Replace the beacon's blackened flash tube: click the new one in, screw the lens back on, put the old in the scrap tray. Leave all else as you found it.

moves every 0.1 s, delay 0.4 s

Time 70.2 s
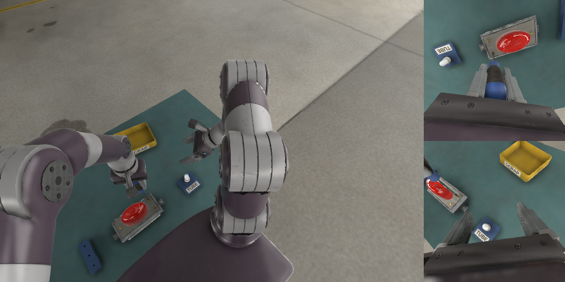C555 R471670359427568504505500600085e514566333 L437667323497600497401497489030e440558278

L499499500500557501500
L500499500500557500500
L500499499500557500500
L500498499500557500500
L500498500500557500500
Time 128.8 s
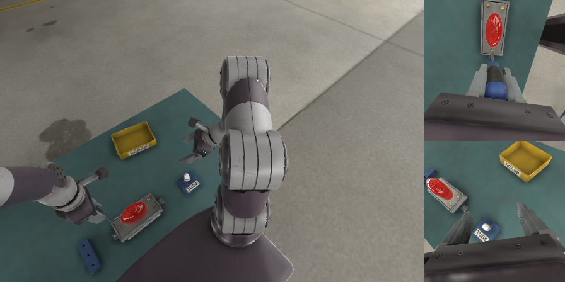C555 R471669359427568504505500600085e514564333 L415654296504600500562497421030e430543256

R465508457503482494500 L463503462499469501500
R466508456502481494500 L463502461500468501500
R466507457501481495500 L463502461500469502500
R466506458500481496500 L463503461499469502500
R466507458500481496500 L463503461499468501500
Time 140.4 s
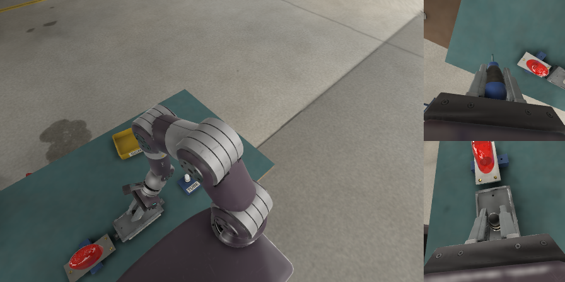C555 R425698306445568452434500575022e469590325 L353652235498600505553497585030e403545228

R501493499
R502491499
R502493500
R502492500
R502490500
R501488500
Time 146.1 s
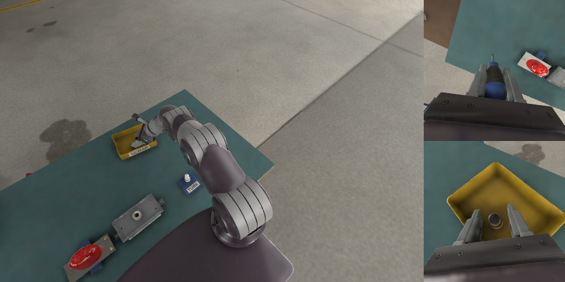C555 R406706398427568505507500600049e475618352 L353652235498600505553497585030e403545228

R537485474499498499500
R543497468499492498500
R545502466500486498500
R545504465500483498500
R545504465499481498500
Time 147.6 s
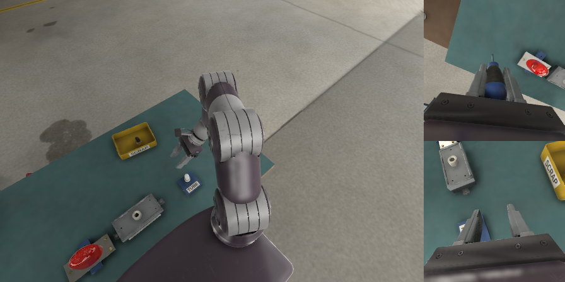C555 R463690358438570465450499586049e504586351 L353652235498600505553497585030e402545228

hold
R501499499
hold
hold
R496511495
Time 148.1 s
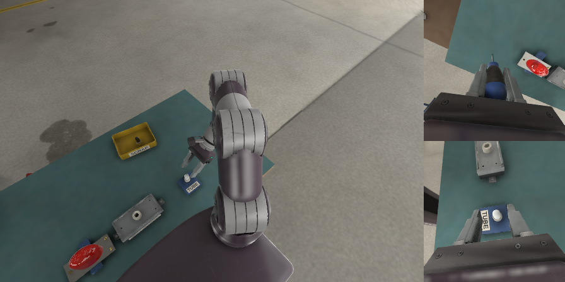C555 R474691349444568452435499576049e509586354 L353652235498600505553497585030e402546228

R491522492
R491524492
R494520493
R496517495
R497514496
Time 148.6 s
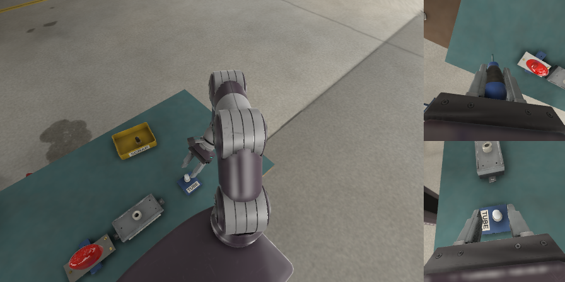C555 R473693348445568452434500575049e508588354 L353652235498600505553497585030e402546228

R499508497
hold
hold
R501499500500500500460
R501499500500500500460
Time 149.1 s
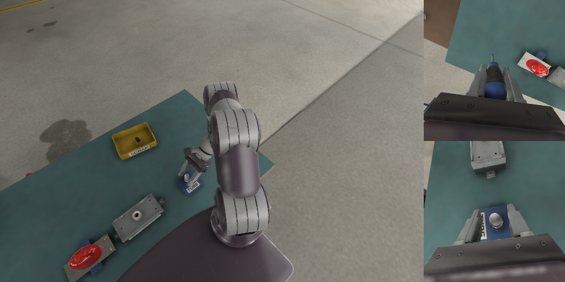C555 R470704345445568452434500575049e505598356 L353652235498600505553497585030e403546228

R501499499500500500460
hold
hold
hold
hold
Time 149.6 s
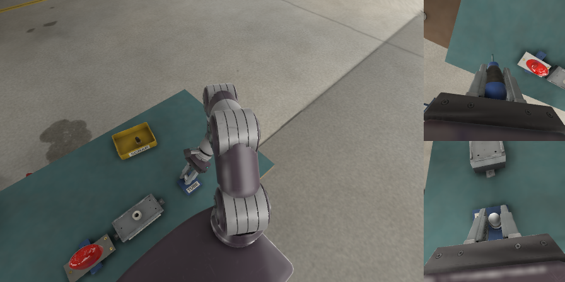C555 R470705345445568452434500575023e505598356 L353652235498600505553497585030e403546228

hold
hold
R500499498
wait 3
R501490499
R501479498
R499468497
R495463495
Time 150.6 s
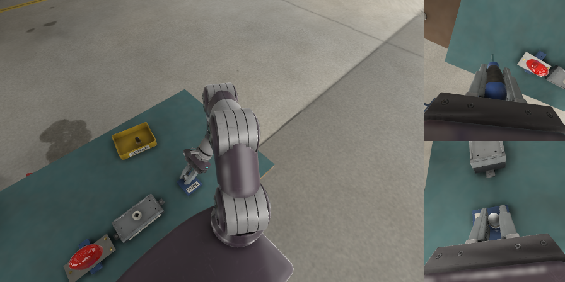C555 R469705345445568452434499575022e505598355 L353652235498600505553497585030e403546228

R483470484
R470482473
R463491467
R461497465
R461500465499500501500
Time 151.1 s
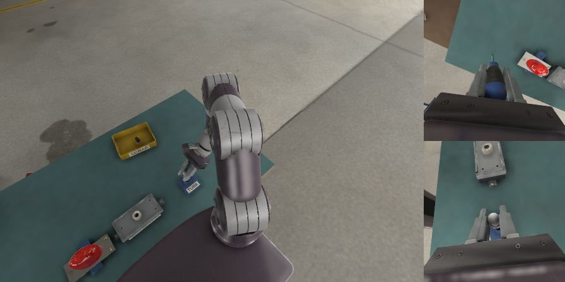C555 R469692344445569453435499576022e504586352 L353652235498600505553497585030e402546228

R461500465 L502498499501500500500
R462500465
R462500465
R462500466 L501499500
R464501468
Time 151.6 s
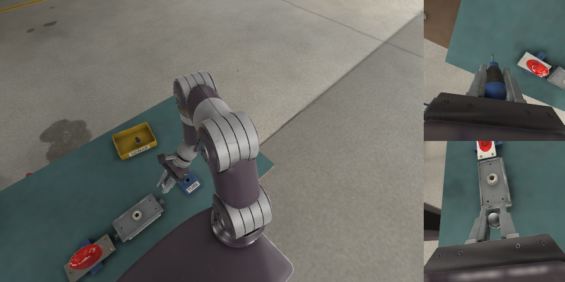C555 R449688327445568452434501575022e488581342 L353652235498600505553497585030e403546228

R474506477
R487511487
R496509495
hold
hold
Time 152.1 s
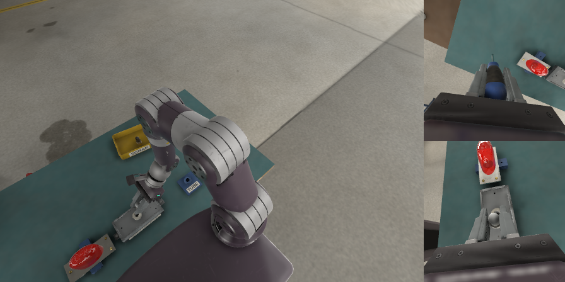C555 R428689309445568452434501575022e471581328 L353652235498600505553496585030e403546228

hold
R502501501
R502503503499500500500
R502504503
R502505502
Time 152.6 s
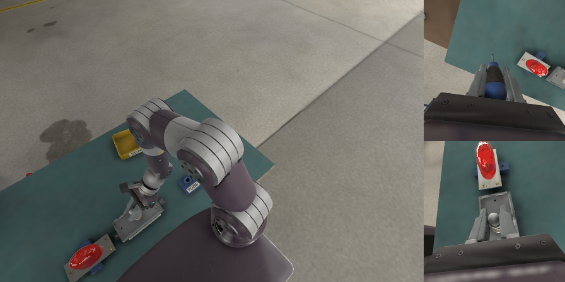C555 R424692305445568452434500575022e467585325 L353652235498600505553496585030e403546228

R502506500
R502506500
R501506500
R501506500
R501506500
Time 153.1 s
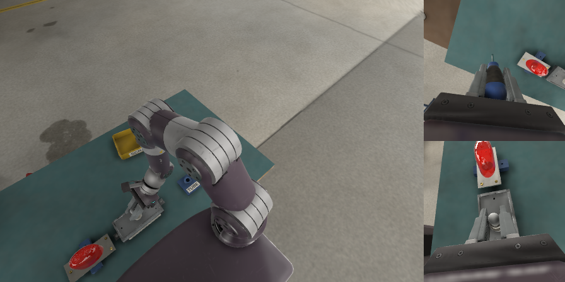C555 R425694306445567451434501575022e467587327 L353652235498600505553496585030e403546228

R502505500
R502507500501501500500
hold
R501507500
R501508500
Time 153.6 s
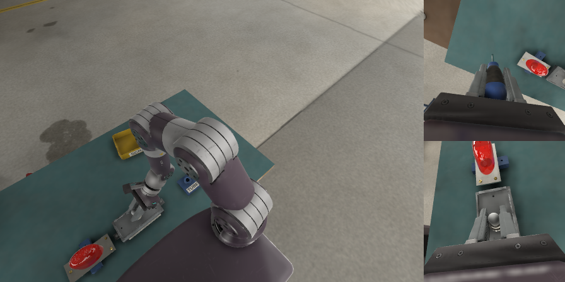C555 R424697306445567451434501575022e467591328 L353652235498600505553496585030e403546229

hold
hold
hold
R501504500
R501501500
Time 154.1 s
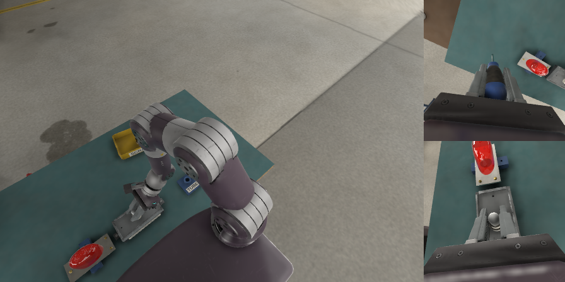C554 R424698307444567451435500576022e466591329 L353652236498600506553496585030e402546229

R501499500
R501497500
hold
R501496500
L502499499
hold
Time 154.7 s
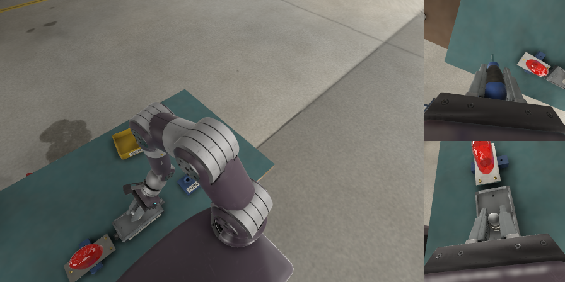C555 R425698306444568452435500576022e467590327 L353652235498600505553496585030e403546228

hold
R501497500
R501498500499500500527
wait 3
R503498500
R505486502501500499500
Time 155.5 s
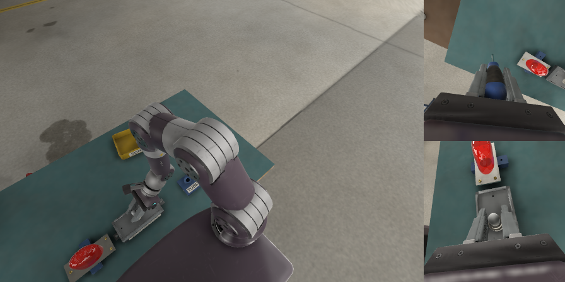C555 R424697306445568452435500576043e467590327 L353652235498600505553496585030e403546228

R506472503502500498535
R500465497503500497500
R490467488503499496500
R478482476503499496500
R467496468503500496500
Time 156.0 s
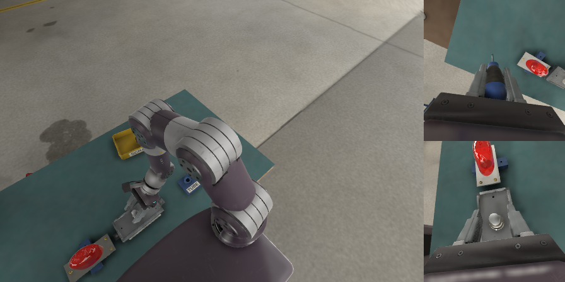C555 R426693307445569452435501576049e468587327 L353652235498600505553496585030e403546228

R463502464503500496500
R464504463503500497500
R465503464503500497500
R468503466503500497500
R474502473503500497500
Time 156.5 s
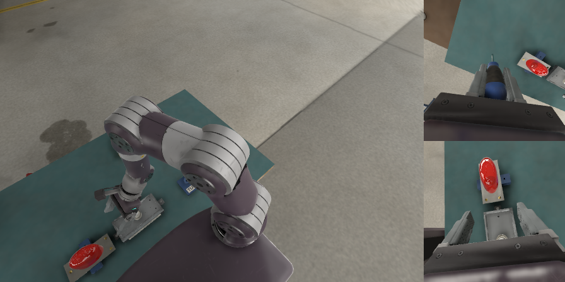C555 R414683296451576457435501576084e464574314 L353652235498600505553497585030e403546229

R481501481502500498500
R491500490
hold
R501499500
hold
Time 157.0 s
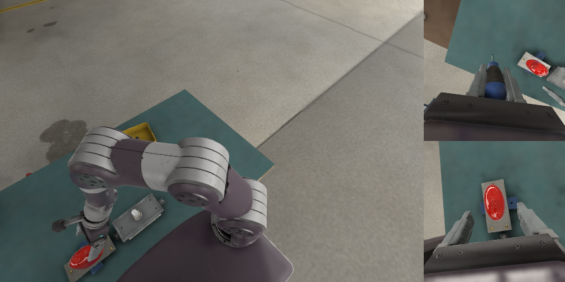C555 R397685279457581461435501576084e454576299 L353652235498600505553496585030e403546229

R500501499500500500495
R496509495
R492517491
R488524488
R487527487
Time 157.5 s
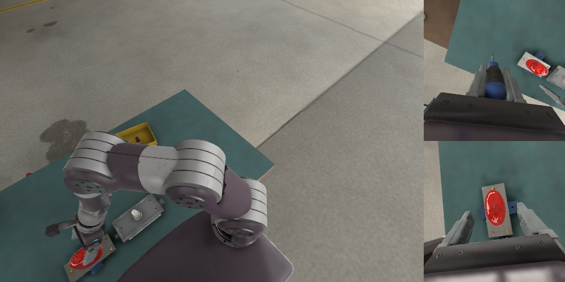C555 R395686278457581461435501576084e452577296 L353652235498600505553496585030e403546229

R492525491
R496521495
R499518498
R501515500
R502508500
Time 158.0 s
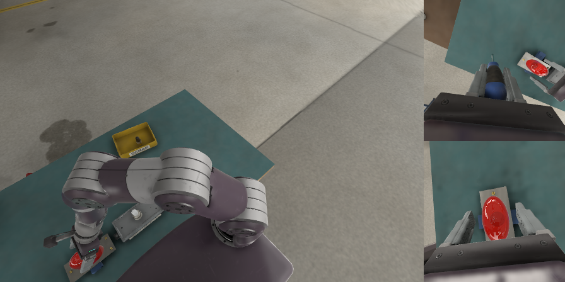C555 R389697272457582461434502576079e447587293 L353652235498600505553496585030e403546229

R502502500
hold
hold
R501499500500500500460
R501499500500500500460
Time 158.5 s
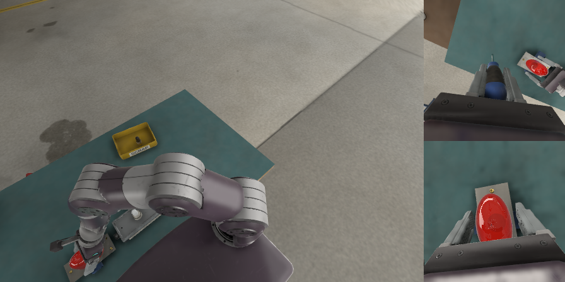C555 R388706271457582461435502576079e445596292 L353652235498600505553496585030e403546229

R502499500500500500460
hold
hold
R501499500500500500460
R501499500500500500490
R501499500500500500490
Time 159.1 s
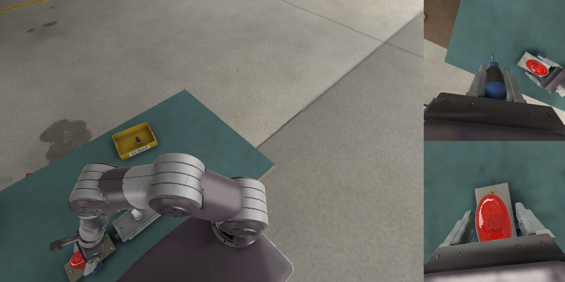C555 R388705271457582461435502576079e445596292 L353652235498600505553496585030e403546229

R501499500500500500490
hold
R502499500
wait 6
R502499500
hold
R502499501
hold
R502499500
R502496499501500502500
R503483499503500507500
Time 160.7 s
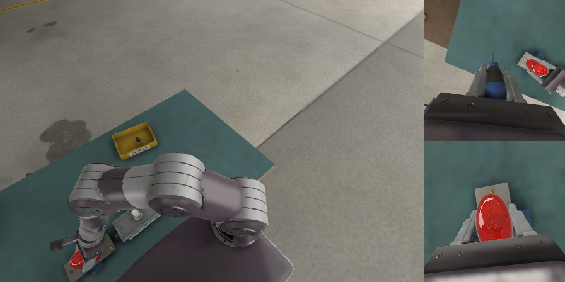C555 R388705271457582461435502576055e445596293 L353652235498600505553496585030e403546229

R503467499506500512500
R506454500507500515500
R510449503507500515500
R519457513504500509500
R528469525e521469514 Le499501500
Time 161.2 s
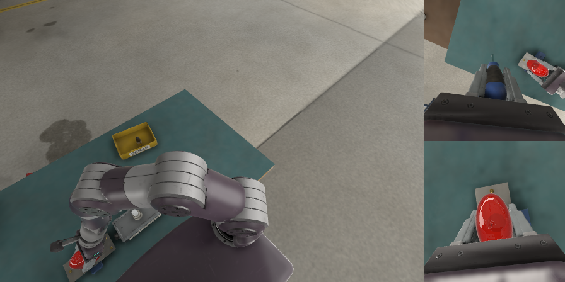C555 R389703271453580463435497576055e448594292 L353653235498600505553496585030e404546228

R534483533500499500500e516477520 Le500502500
R537494537e516487523
R539500538e516492525 Le499500500
R540500537
R541500537
